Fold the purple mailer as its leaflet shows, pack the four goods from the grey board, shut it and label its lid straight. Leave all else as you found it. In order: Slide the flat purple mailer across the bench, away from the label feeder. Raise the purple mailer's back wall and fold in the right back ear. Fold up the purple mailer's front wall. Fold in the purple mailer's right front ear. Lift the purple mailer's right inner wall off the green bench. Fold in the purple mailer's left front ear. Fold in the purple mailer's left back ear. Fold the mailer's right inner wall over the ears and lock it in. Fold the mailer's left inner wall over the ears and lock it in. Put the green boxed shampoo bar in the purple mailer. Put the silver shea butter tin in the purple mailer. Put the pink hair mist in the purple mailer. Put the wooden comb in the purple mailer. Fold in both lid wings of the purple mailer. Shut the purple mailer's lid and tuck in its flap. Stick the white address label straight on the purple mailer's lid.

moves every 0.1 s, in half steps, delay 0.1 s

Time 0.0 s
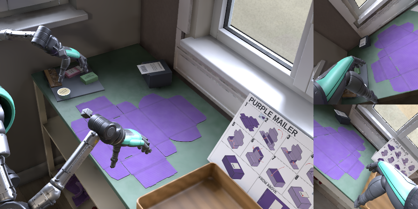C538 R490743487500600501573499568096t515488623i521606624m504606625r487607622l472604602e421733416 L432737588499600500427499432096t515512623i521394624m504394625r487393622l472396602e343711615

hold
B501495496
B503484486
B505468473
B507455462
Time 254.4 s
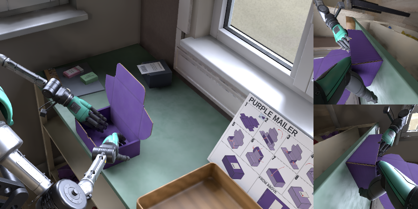C538 R484780525560570539445500584040t515519624i521574625m504574625r487575622l472577609e453711412 L453783572560570539446500584096t515512623i521395624m504394625r487393622l473399604e340708591

R466442479499502504500 L463442476498498501500
R477430484499514512500 L472426482491486502500
R494436492499526520500 L490426497485474502500
R505442497500530525500 L496432514481466503500
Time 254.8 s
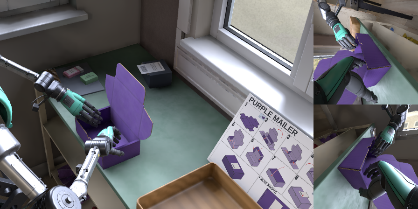C538 R479769522558574535451498587040t515519624i521574625m504574625r487575622l472577609e451709406 L447772568556573539440503580096t515512623i521395624m504394625r487393622l473399604e332707591

R508448492500530525500 L491442525481466503500
R511454480500530525500 L478458537482466504500
R510460470498532524500 L467470545483466502500
R511466459498532524500 L461478552483466502500
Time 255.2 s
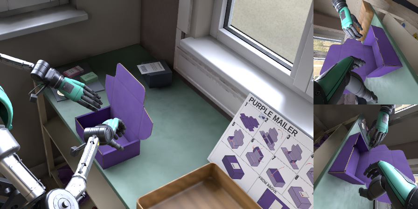C538 R480759519550584523472491596040t515519624i521574625m504574625r487575622l472577609e450709404 L444762575544580541422511562096t515512623i521395624m504394625r487393622l473399604e325707589

R510472453500530525500 L462482556482466504500
R512474449500530525500 L466486559481466503500
R512474449497530526500 L471490561481466503500
R513474452497530526500 L479496563482466504500
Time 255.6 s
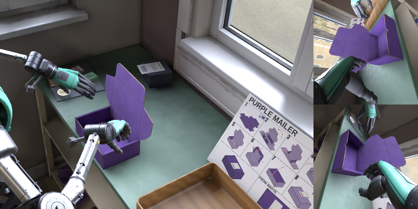C538 R482753507535593511498489599040t515519624i521574625m504574625r487575622l472577609e449703396 L435758588531587539408517536096t515512623i521395624m504394625r487393622l473399604e316702590

R513474452498530524500 L489502565482466504500
R513474450498532524500 L496508569482466504500
R513474450500532525500 L504510571483466502500
R512476449499530527500 L508512572483466502500
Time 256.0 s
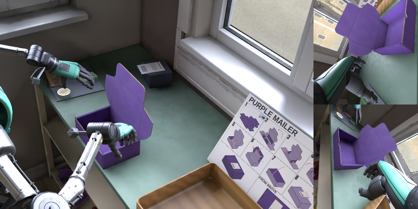C538 R484748498522597504520491598040t515519624i521574625m504574625r487575622l472577609e449697392 L433759600521591534403518514096t515512623i521395624m504394625r487393622l473399604e316702590

R512474449497530526500 L507514574482466504500
R513474450498530524500 L509514575481466503500
R512478454498528522500 L509514575481466501500
R507486473498516514500 L509514575483466502500
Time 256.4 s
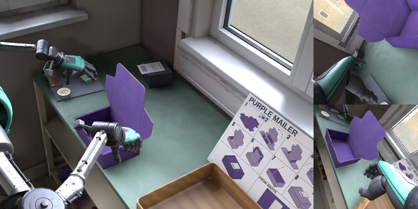C538 R486743487505600501541498591040t515519624i521574625m504574625r487575622l472577609e448687386 L435763615512596525402516488096t515512623i521395624m504394625r487393622l473399604e321706589

R503494490498506506500 L507514574483466502500
L507516574482466504500
L508516577482466504500
L508516577483466502500
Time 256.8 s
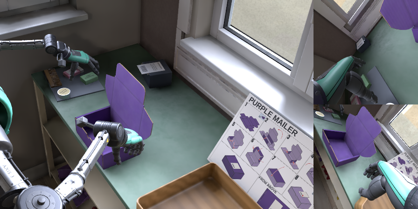C538 R487742485500600500546500589040t515519624i521574625m504574625r487575622l472577609e448684384 L436767632504599513409509459096t515512623i521395624m504394625r487393622l473399604e332710589

L506514576483466502500
L506514576483466502500
L506512570485470502500
L503508542491482502500
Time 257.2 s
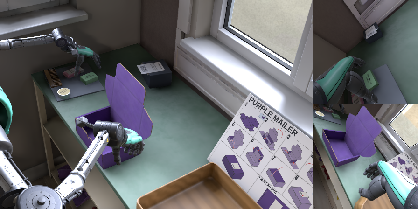C538 R487742485500600500546500589040t515519624i521574625m504574625r487575622l472577609e448684384 L437770646501600500421501439096t515512623i521395624m504394625r487393622l473399604e345710589

L502502515
L499500502
hold
L498504499t500492501i500503501m500503500r500503500l499503502
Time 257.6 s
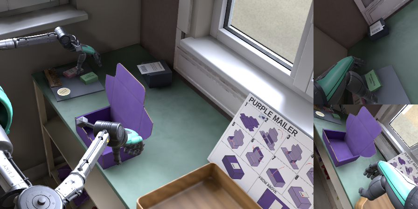C538 R487742485500600500546500589040t515519624i521574625m504574625r487575622l472577609e448684384 L437771648501600499423500437096t515512623i521395624m504394625r487393622l473399604e347710589

L498528499i500505501m500505500r500505500
L496548499l500502501
L496552499i500505500m500505500r500504500
L498540501t500498501i500501500m500500499r500504500
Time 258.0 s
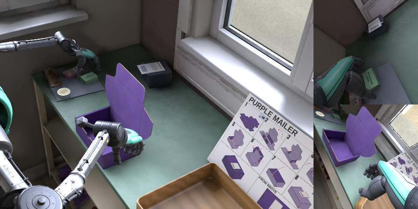C538 R487742485500600500546500589040t515519624i521574625m504574625r487575622l472577609e448684384 L437777648500600499423500437090t515504624i521400625m504399625r487398622l472402606e348711588

L500534500t500494501i500502500m500501500
L500526500t499500500m500502500
L500516500
hold
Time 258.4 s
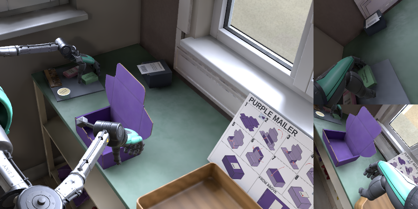C538 R487742485500600500546500589040t515519624i521574625m504574625r487575622l472577609e448684384 L437784648500600499423500437085t515502625i521403626m504401625r487402622l472402606e351713586

Lt500501500m500501500
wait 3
L499498498
L497496497
hold
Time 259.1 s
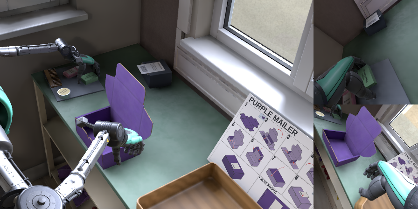C538 R487742485500600500546500589040t515519624i521574625m504574625r487575622l472577609e448684384 L436784648500600500423500437086t515503624i521403626m504402625r487402622l472402606e351713586

hold
hold
Lt500496500i500504500m500505500r500503500l500502501
Lt500495500r500504500
Li500504500m500505500r500504500l500503501
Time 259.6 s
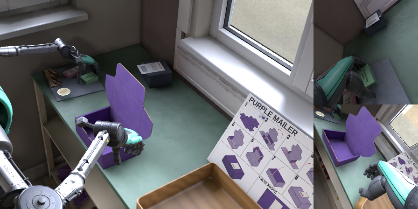C538 R487742485500600500546500589040t515519624i521574625m504574625r487575622l472577609e448684384 L436784648500600500423500437081t515501625i521405626m504405625r488403622l473403606e350713586

Lt500496500i500504500m500505500r500504500l500504502
Lt500496500i500504500m500505500r500504500l500502501
Lt500496500i500504500m500505500r500504500l500505502
Lt500496500i500504500m500505500r500504500
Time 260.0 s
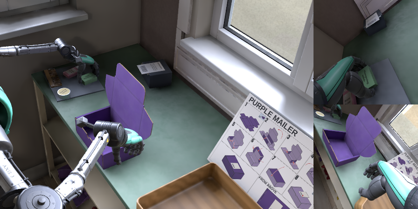C538 R487742485500600500546500589040t515519624i521574625m504574625r487575622l472577609e448684384 L436784648500600500423500437071t515496625i521410626m504411625r488409622l473406608e350713586

Lt500496500i500504500m500505500r500504500
Lt500501500i500504500m500501500r500504500l500505500
Lt500499500i501500500r500505500l500506500
Lt500493500i500502500m500501500r500505500
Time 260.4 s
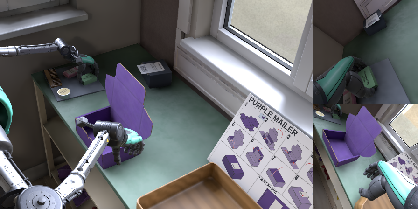C538 R487742485500600500546500589040t515519624i521574625m504574625r487575622l472577609e448684384 L436784648500600500423500437067t515496624i521414625m504413625r488414622l473415609e350713586

Lt501486500i500504500m500503500
Lt500484500i500507500m500504500r500501500
hold
Lt499485499i500508500m500505499l500501500
hold
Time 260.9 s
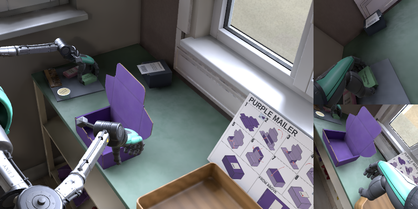C538 R487742485500600500546500589040t515519624i521574625m504574625r487575622l472577609e448684384 L436784648500600500423500437064t515493625i521414625m504414625r487414622l473417609e350713586

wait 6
L500492500
L500474500
L498456499
L499446498
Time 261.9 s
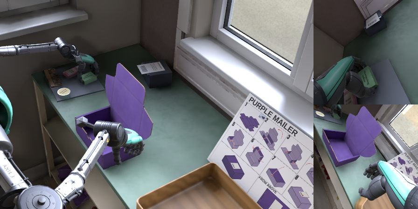C538 R487742485500600500546500589040t515519624i521574625m504574625r487575622l472577609e448684384 L436782648500600500423500437064t515493625i521414625m504414625r487414622l473417609e350713586

L499454498
L501474498
L500492500
hold
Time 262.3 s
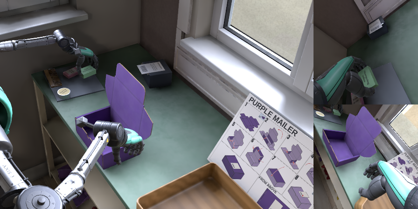C538 R487742485500600500546500589040t515519624i521574625m504574625r487575622l472577609e448684384 L436773648501600500423500437064t515493625i521414625m504414625r487414622l473417609e346711588

hold
L501490457
L500480413500502500500
L499474388
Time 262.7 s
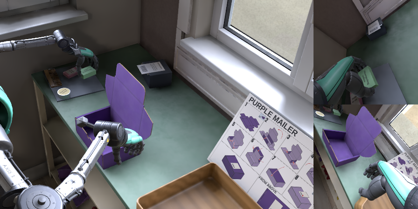C538 R487742485500600500546500589040t515519624i521574625m504574625r487575622l472577609e448684384 L436772640501600500422500437064t515493625i521414625m504414625r487414622l473417609e341712587

L498474390500504500500e454504494
L500476390e462504494
L502476391498504501500
L504478391
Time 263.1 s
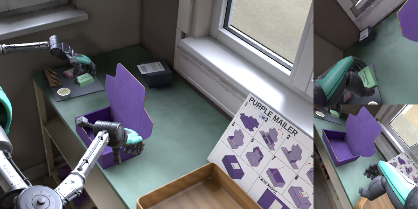C538 R487742485500600500546500589040t515519624i521574625m504574625r487575622l472577609e448684384 L436767620501600500421501438064t515493625i521414625m504414625r487414622l473417609e334713586

L508476392500504500500
L515480390500504500500
L522482394
L530486396498502501500
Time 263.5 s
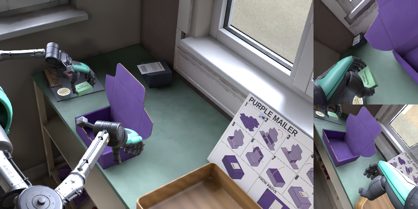C538 R487742485500600500546500589040t515519624i521574625m504574625r487575622l472577609e448684384 L439762598501600500420501440064t515493625i521414625m504414625r487414622l473417609e332717583

L538488398498504501500
L545490400
L551492404500504500500
L556494407e567520466
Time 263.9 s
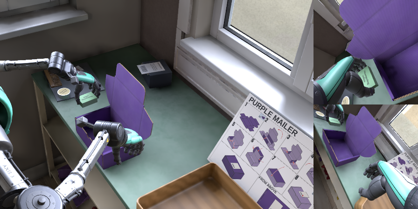C538 R487742485500600500546500589040t515519624i521574625m504574625r487575622l472577609e448684384 L447760577500600499419500442064t515493625i521414625m504414625r487414622l473417609e341723577

L558496408500504500500e571516465
L560496408e573514460
L559498410498504499500e573512453
L561496411e571506451
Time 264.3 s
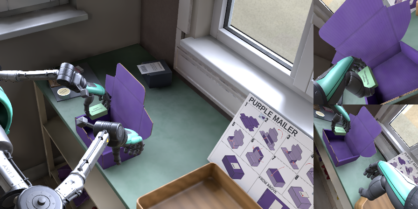C538 R487742485500600500546500589040t515519624i521574625m504574625r487575622l472577609e448684384 L459759558500600499417500444064t515493625i521414625m504414625r487414622l473417609e355727569

L559500410e570500448
L556514414500502500500
L549538424500504500500t498486499
L534568449
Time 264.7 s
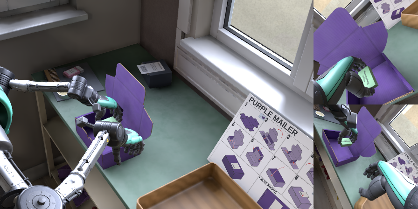C538 R487742485500600500546500589040t515519624i521574625m504574625r487575622l472577609e448684384 L471761540500600499416499445064t515493625i521414625m504414625r487414622l473417609e370727559

L517588476
L504588493
L500572500
L499554502t501485500
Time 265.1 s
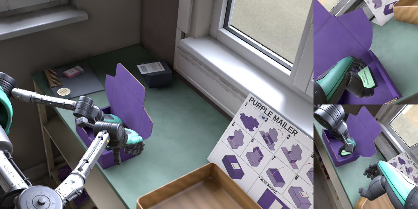C538 R487742485500600500546500589040t515519624i521574625m504574625r487575622l472577609e448684384 L475777534500600499416499446064t514493624i521414626m504414625r487414622l473417609e373729552

L499540502
L498522501
hold
L498504501
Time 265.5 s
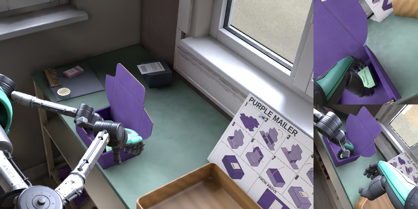C538 R487742485500600500546500589040t515519624i521574625m504574625r487575622l472577609e448684384 L475784534500600499416500446064t514493625i521414626m504414625r487414622l473417609e372729550

hold
L500500500
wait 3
Lt501487499i500506500m500504500
Lt500495500i500503500m500502500r500501500
Lt500501500i500499500m500499500r500499500
Lt500501500m500499500l500499500
Lt500501500i500498500m500498500r500498500l500497500
Lt500502500i500498500m500498500r500497500l500497500
Lt500505500i500495500m500495500r500494500l500495500
Lt500510500i500490500m500490500r500489500l500488497
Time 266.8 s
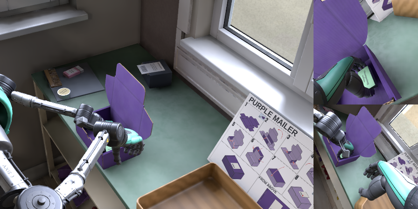C538 R487742485500600500546500589040t515519624i521574625m504574625r487575622l472577609e448684384 L475784534500600499416500446069t514496625i521412626m504412625r487412622l473414609e372729550

Lt501512499i500488500m500487500r500488500l500486495
hold
L500498500t501504500i500496500l499495497
Lt500501500
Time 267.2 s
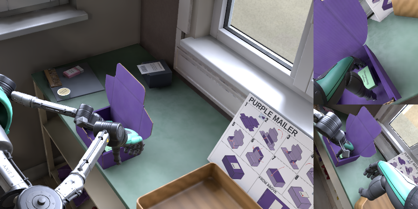C538 R487742485500600500546500589040t515519624i521574625m504574625r487575622l472577609e448684384 L475784534500600499416500446094t515508624i521399626m504399625r487399622l473400605e372729550

hold
L500494500r500499500
L498486501
L494454498
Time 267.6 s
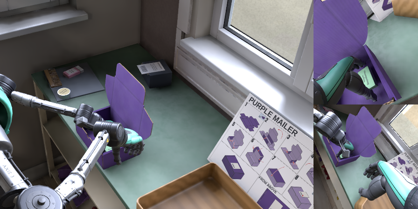C538 R487742485500600500546500589040t515519624i521574625m504574625r487575622l472577609e448684384 L475783534500600499416500446095t515508624i521399626m504398625r487397622l473401605e372729550

L489416495
L482392491
L471392492
L456418519502506501500e475496539
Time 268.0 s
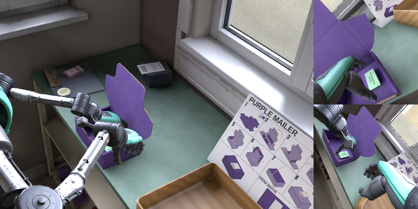C538 R487742485500600500546500589040t515519624i521574625m504574625r487575622l472577609e448684384 L473769533501600499416500446095t515508624i521399626m504398625r487397622l473401605e371729552

L441452557502512501500
L434480586499516502500
L431494593499516502500
L433500594500516500500
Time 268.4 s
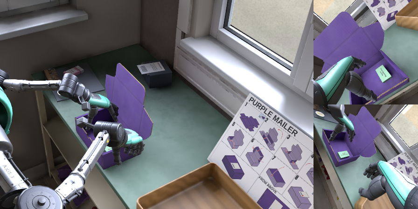C538 R487742485500600500546500589040t515519624i521574625m504574625r487575622l472577609e448684384 L462757543501600500412500452095t515509624i521399626m504398625r487397622l473401605e362729562

L436500593500518500500
L436500593499518502500
L435500594501516502500e416456560
L435502594500516500500e415448556
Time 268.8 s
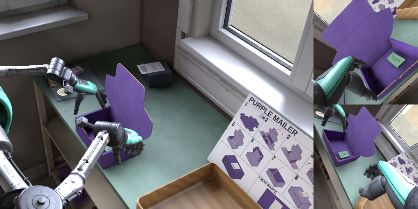C538 R487742485500600500546500589040t515519624i521574625m504574625r487575622l472577609e448684384 L449758562501600499407500463095t515509624i521399626m504398625r487397622l473401605e344724575

L436502593500516500500e416442550
L436506593500516500500
L436512593499516502500
L438520593499516502500
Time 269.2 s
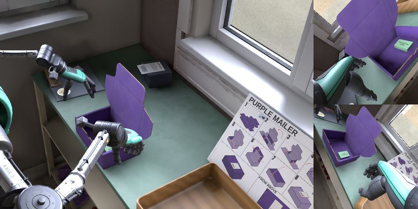C538 R487742485500600500546500589040t515519624i521574625m504574625r487575622l472577609e448684384 L435758582501600499403501474095t515509624i521399626m504398625r487397622l473401605e326713585

L440528592500516500500
L443534590500516500500
L443538590500516500500
L448536585500516500500
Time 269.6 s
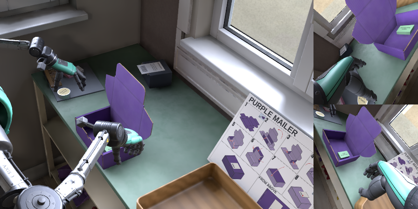C538 R487742485500600500546500589040t515519624i521574625m504574625r487575622l472577609e448684384 L422764601500600499401500485095t515509624i521399626m504398625r487397622l473401605e316700590

L452534578500514500500
L468522549500510500500
L486508521
L498500501
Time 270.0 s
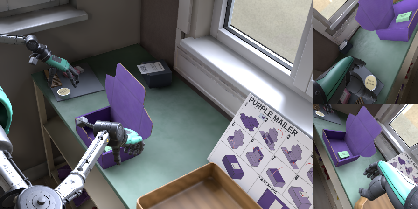C538 R487742485500600500546500589040t515519624i521574625m504574625r487575622l472577609e448684384 L413771617501600499400501495095t515509624i521399626m504398625r487397622l473401605e313696592

hold
hold
hold
L495524505t500494500i500501499m500505500r500503500l500505502
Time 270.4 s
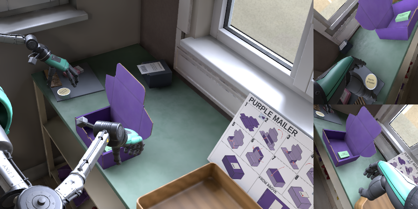C538 R487742485500600500546500589040t515519624i521574625m504574625r487575622l472577609e448684384 L413771617500600499400500495095t515509624i521399626m504398625r487397622l473401605e313696592

L489546510i500502499r500504500l500506503
L490552508t500494500i500501499m500505500l500505502
L497542503t500495500i500498499m500505500r500504500l499506501
L500534500t500494500i500496498m500505500r500504500l500504501
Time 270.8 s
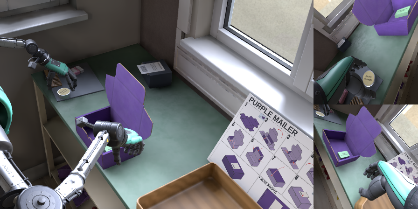C538 R487742485500600500546500589040t515519624i521574625m504574625r487575622l472577609e448684384 L411778618500600499400500495084t515502624i521405627m504402625r487401622l473408608e314699590

L500528500t500494500m500505500r500504500l500507501
L500516500t500494500i500491497m500505500r500504500l500506500
L500506500t500494500m500505500r500504500
Lt500495500m500505500r500504500l500504500
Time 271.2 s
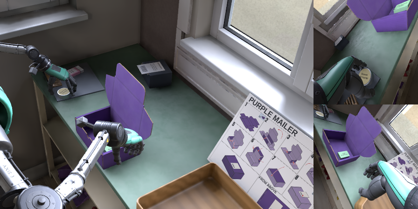C538 R487742485500600500546500589040t515519624i521574625m504574625r487575622l472577609e448684384 L411784618500600499400500495074t515495624i521404627m504409625r487406622l473417609e316703589

Lt500495500m500505500r500504500l500505500
Lt500495500m500505500r500504500l500505500
Lt500495500m500505500r500504500l500504500
Lt500496500m500505500r500504500l500505500
